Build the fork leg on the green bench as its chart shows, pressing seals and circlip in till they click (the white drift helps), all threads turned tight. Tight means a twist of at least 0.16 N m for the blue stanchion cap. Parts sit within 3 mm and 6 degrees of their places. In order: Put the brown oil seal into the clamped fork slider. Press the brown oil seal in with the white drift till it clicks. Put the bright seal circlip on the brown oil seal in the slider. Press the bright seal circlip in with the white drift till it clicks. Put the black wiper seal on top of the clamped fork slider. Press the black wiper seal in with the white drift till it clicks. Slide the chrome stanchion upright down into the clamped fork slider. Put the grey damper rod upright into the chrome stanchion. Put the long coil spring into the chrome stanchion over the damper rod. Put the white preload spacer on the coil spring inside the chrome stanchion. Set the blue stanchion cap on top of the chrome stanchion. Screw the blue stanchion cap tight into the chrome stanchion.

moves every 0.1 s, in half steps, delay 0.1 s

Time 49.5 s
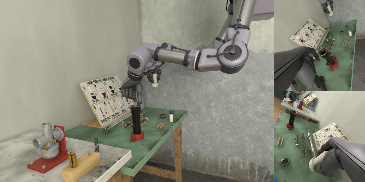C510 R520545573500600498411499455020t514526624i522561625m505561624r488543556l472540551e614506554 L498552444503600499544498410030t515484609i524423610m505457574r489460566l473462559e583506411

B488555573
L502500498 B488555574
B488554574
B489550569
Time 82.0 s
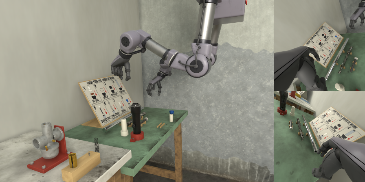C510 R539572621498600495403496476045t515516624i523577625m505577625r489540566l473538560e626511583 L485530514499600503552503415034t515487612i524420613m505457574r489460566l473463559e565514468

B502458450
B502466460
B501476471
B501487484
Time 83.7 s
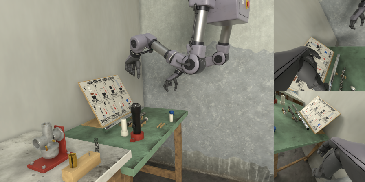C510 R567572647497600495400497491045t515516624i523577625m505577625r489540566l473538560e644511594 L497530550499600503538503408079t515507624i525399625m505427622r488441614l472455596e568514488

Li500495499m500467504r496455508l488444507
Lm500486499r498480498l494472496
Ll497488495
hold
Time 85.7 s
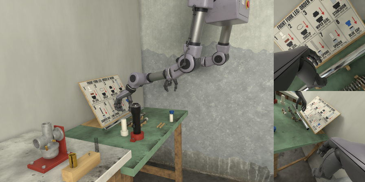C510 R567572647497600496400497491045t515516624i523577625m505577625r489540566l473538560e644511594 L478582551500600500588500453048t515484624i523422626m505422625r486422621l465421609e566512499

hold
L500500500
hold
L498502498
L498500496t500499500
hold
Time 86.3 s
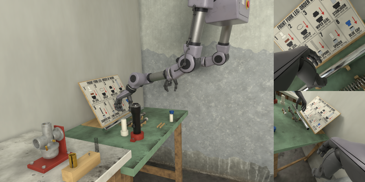C510 R567572647497600495400497491045t515516624i523577625m505577625r489540566l473538560e644511594 L478582551500600500588500453048t515485624i523422626m505422625r486422621l465421609e566512499

hold
hold
L500518502
L500536502498500500500
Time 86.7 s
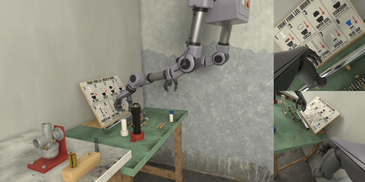C510 R567572647497600495400497491045t515516624i523577625m505577625r489540566l473538560e644511594 L478583551500600500588500453047t515484624i523422626m505422625r486422621l465421609e565512499

L500546502
L500546502
L500542500
L500530500
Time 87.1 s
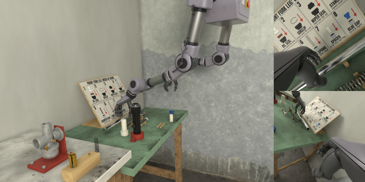C510 R567572647497600496400497491045t515516624i523577625m505577625r489540566l473538560e644511594 L477592551500600499588500453047t515484624i523422626m505422625r486422621l465421609e562511502

L500518500
hold
L500500500
hold
hold
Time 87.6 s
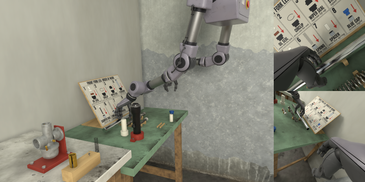C510 R567572647497600495400497491045t515516624i523577625m505577625r489540566l473538560e644511594 L478595551500600499588500453047t515484624i523422626m505422625r486422621l465421609e561511503

hold
Lt500497500i500504500m500504500r500503500l501504500
Lt500495500i500505500m500505500r500505500l501505500
Li500505500m500505500l501505500
Lt500496500i499505500m500505500r500505500l501505500
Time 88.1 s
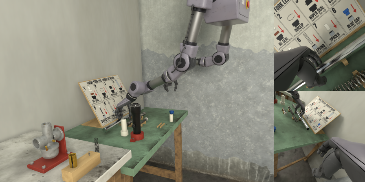C510 R567572647497600495400497491045t515516624i523577625m505577625r489540566l473538560e644511594 L478595551500600499588500453039t515480624i523427626m505427625r487426621l466426609e561511503

Lt500496500i499505500m500505500r500505500l501505500
Lt500496500i499506500m500505500r500505500l501505500
Lt500496500i499506500m500505500r500505500l501505500
Lt500496500i499506500m500505500r500505500l501505500
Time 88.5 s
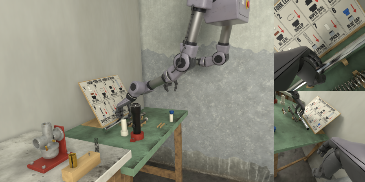C510 R567572647497600495400496491045t515516624i523577625m505577625r489540566l473538560e644511594 L477595551500600500588500453029t515476624i522432626m505432626r487432621l468432609e561511503

Lt500496500i500501500m500500499r500505500l501505500
Lt501491498i500506498m500503499r501506500l501506500
Lt503471489i499517494m500508496r500504499
Lt506455477i498527489m500514495r501507498
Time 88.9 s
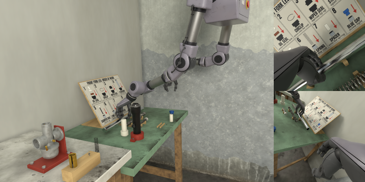C510 R567572647497600495400496491045t515516624i523577625m505577625r489540566l473538560e644511594 L477595551500600499588500453025t515474624i522434625m505434625r488434622l469439609e561511503

R498496498496500500500 L502492498t507451472i498529487m500515494r501509497
R492488494488502501500 L500474500i498530487m500516494
R487478489480504503500 L500452502502502498500i497531486m500517493l500501500
R481470487472506502500 L502432504504502496500m500518493
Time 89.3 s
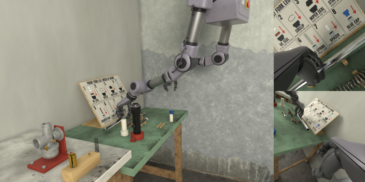C510 R565570645496599488400495493045t515516624i523577625m505577625r489540566l473538560e643511596 L478591551501600500588499453023t515471624i522434626m505433626r488434622l469440609e563512501

R477466485466506502500 L505424510508504492500m500518492
R475462483462506504500 L515408519517508485500
R475460483462508504500 L523400523523512479500
R475462483462508504500 L527402526527514476500
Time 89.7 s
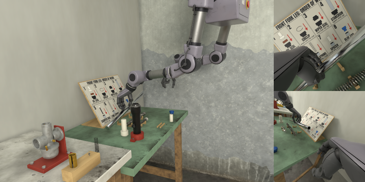C510 R560562641493593463400492499045t515516624i523577625m505577625r489540566l473538560e641509601 L483574554511599510585496448023t515471624i522434626m505434626r488437621l469440609e566513496

R475464481462506504500 L527408526528514474500
R475462483462506504500 L524404527528514474500
R475464483462508504500 L527406526527514476500
R475464483462508504500 L527406526527514476500
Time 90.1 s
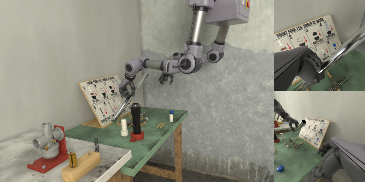C510 R555554636488579439401490507045t515516624i523577625m505577625r489540566l473538560e638507606 L490556560530592526578492438023t514471624i522434626m505433626r488437621l469440609e563513491

R475464481462506504500 L529408526528514474500
R475464481462506504500 L528412528528512474500
R475464481462508504500 L532416528528512474500
R477466479464508502500 L536424528528512474500
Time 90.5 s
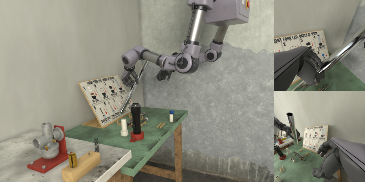C510 R550545631483558420402491515045t515516624i523577625m505577625r489540566l473538560e636505608 L498538566549578539570491430023t514471624i522434626m505433626r488436622l469440609e558512486

R475466479464506502500 L542430530528510472500
R475466479462506504500 L546432531528508472500
R475466479462508504500 L548438533528508472500
R477466479462508504500 L552442533528508470500
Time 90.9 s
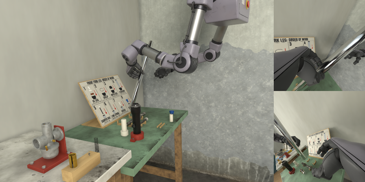C510 R544536625477531408403495523045t515516624i523577625m505577625r489540566l473538560e634505608 L510523573567556549563492423023t514471624i522434626m505433626r488436622l469440609e557512484

R477466479462508504500 L554444533528508470500
R477466479464506504500 L554446533528506472500
R479472479468506502500 L554448533526506471500t510453473m500519491
R481476483472506502500 L554448533526508471500
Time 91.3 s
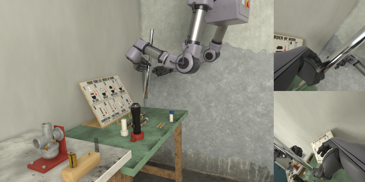C510 R540529621473509404404498527045t515516624i523577625m505577625r489540566l473538560e633506606 L521513579578534553558494419023t513471624i522434626m505433626r488436622l469440609e561513485

R487482489480504503500 L554446533526508471500
R494490496490502501500 L554450533526506473500
L548456529523506475500
L543462524519506479500
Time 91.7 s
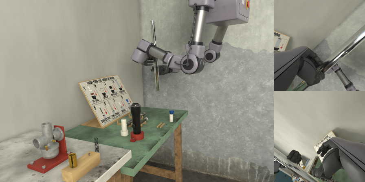C510 R538526619471500404404500529045t515516624i523577625m505577625r489540566l473538560e633506605 L533502586585508552553498415023t514471624i522434626m505434626r488437621l469440609e569514490

L525474517513504487500
L510486509
hold
hold
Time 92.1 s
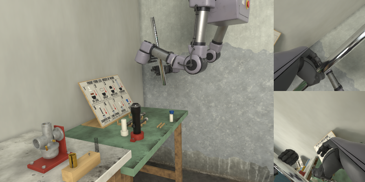C510 R538526619471500404404500529045t515516624i523577625m505577625r489540566l473538560e633506605 L536499588586500551551500414023t514471624i522434626m505434626r488437621l469440609e571514493

hold
hold
R498500500 L500496502
hold
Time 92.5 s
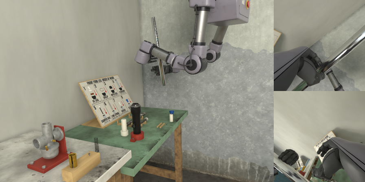C510 R538527619471500404404500529045t515516624i523577625m505577625r489540566l473538560e633506605 L536499588586500551551500414023t515471624i522434626m505434626r488437621l469440609e571514493

hold
L498496502
hold
B500501501
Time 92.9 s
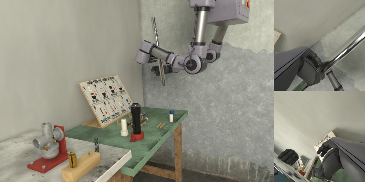C510 R538527619471500404404500529045t515516624i523577625m505577625r489540566l473538560e633506605 L536499588586500551551500414023t515471624i522434626m505434626r488437621l469440609e571514493

B500505508
B499514520
B498524534
R494500494 B497533548
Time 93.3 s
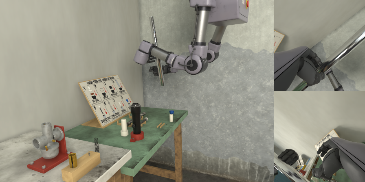C510 R530526611476500403403500524045t515516624i523577625m505577625r489540566l473538560e626506601 L530499580583500556556500417023t515471624i522434626m505434626r488437621l469440609e570514486

B496541559
B495547568
B494550572
B494551574
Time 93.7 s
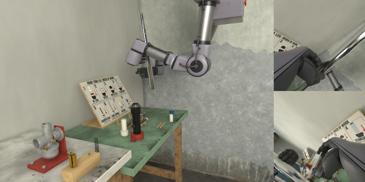C510 R505526575495500400400500505045t515516624i523577625m505577625r489540566l473538560e601506584 L511499545571501571571500429023t515471624i522434626m505434626r488437621l469440609e568514461

B494551575
B494549571
Lt510452472r500506498 B495544564
R502500504 B496537555
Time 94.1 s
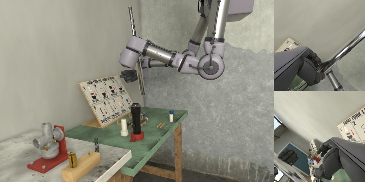C510 R486526532516500401401500484045t515516624i523577625m505577625r489540566l473538560e578506561 L498499503555501584584500445023t515471624i522434626m505434626r488437621l469440609e571514433

B497528543
L502496506502500498500 B498520529
B500510515
Lr500504499
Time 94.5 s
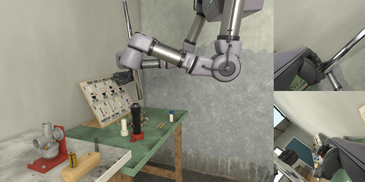C510 R481527511525499403403500475045t515516624i523577625m505577625r489540566l473538560e569506549 L495499484546500589589500454022t516472624i522434626m505435625r488438621l469440609e575514421

hold
hold
hold
hold
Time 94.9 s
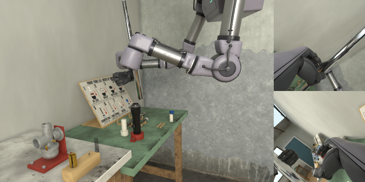C510 R481527512525500403403500475045t515516624i523577625m505577625r489540566l473538560e569506550 L495499485547500588588500453022t516472624i522434626m505435626r488438621l469440609e575514422

hold
L498502504
L498506504
Lt507452473
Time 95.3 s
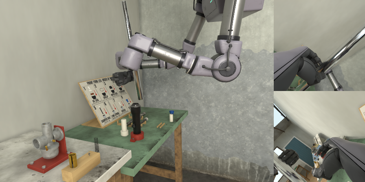C510 R481527512525500403403500475045t515516624i523577625m505577625r489540566l473538560e569506550 L495500486547500588588500453022t516472624i522434626m505435626r488438621l469440609e575514422

L500498502
hold
hold
hold
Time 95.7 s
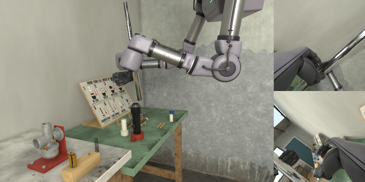C510 R481527512525500403403500475045t515516624i523577625m505577625r489540566l473538560e569506550 L495500486547500588588500453023t515472624i522434626m505434626r488437621l469440609e575514422

hold
L498498500498502504500
L498498500494502506500
L496496500492500508500
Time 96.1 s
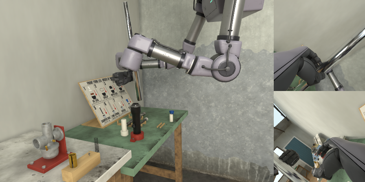C510 R481527512525500403403500475045t515516624i523577625m505577625r489540566l473538560e569506550 L495500486547503588588501453023t515472624i522434626m505434626r488437621l469440609e574514423

L498496502492500508500
L498496502492500506500
L498496500492500506500
L498496500494500508500
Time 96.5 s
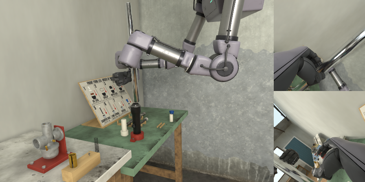C510 R481527512525500403403500475045t515516624i523577625m505577625r489540566l473538560e569506550 L495501486547511588588502453023t515472624i522434626m505434626r488437621l469440609e574513424

L498498502494500506500
L500498502496500504500
hold
hold
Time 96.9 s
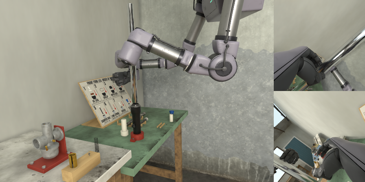C510 R481527512525500403403500475045t515516624i523577625m505577625r489540566l473538560e569506550 L495501486547515587588503453023t515472624i522434626m505434626r488437621l469440609e574513425

hold
hold
hold
hold
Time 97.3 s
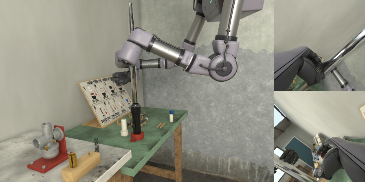C510 R481527512525500403403500475045t515516624i523577625m505577625r489540566l473538560e569506550 L495501486547515587588503453023t515472624i522434626m505434626r488437621l469440609e574513425

hold
L498496502
hold
hold
